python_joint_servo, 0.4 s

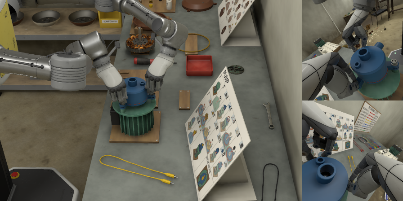R joints 88 44 -94 130 64 -104 165, 556 -112 174, 10 8 -99, 54 -84 -1, 0, tips 17 38 134, 17 62 134, 7 47 72, -11 44 63. L joints 87 21 -74 56 126 -79 -68, 667 -50 174, -11 5 -99, 45 89 0, 0, tips 17 -38 133, 18 -62 135, 7 -47 72, -10 -44 64. Torso joints 726. Base. Camera 798 -1569 1246, -7 80 -59, 100 6 -4
right.servo_j([1.531, 0.765, -1.643, 2.275, 1.112, -1.815, 2.884])
right.gripper.move(0.000)
right.move_thumb(0.017, 0.038, 0.134)
right.move_index(0.017, 0.062, 0.134)
right.move_middle(0.007, 0.047, 0.072)
right.move_ring(-0.011, 0.044, 0.063)
left.servo_j([1.513, 0.366, -1.293, 0.969, 2.200, -1.373, -1.191])
left.gripper.move(0.000)
left.move_thumb(0.017, -0.038, 0.133)
left.move_index(0.018, -0.062, 0.135)
left.move_middle(0.007, -0.047, 0.072)
left.move_ring(-0.010, -0.044, 0.064)
torso.move(0.726)
base.move(0.000, 0.000, 0.000)

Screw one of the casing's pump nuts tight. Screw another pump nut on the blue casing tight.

right.servo_j([1.548, 0.835, -1.706, 2.340, 0.943, -1.692, 2.655])
right.gripper.move(0.002)
right.move_thumb(0.016, 0.036, 0.134)
right.move_index(0.021, 0.063, 0.135)
right.move_middle(0.007, 0.047, 0.073)
right.move_ring(-0.011, 0.044, 0.065)
left.servo_j([1.527, 0.481, -1.372, 1.181, 2.193, -1.129, -0.900])
left.gripper.move(0.002)
left.move_thumb(0.016, -0.036, 0.133)
left.move_index(0.017, -0.062, 0.134)
left.move_middle(0.007, -0.047, 0.074)
left.move_ring(-0.010, -0.044, 0.066)
torso.move(0.722)
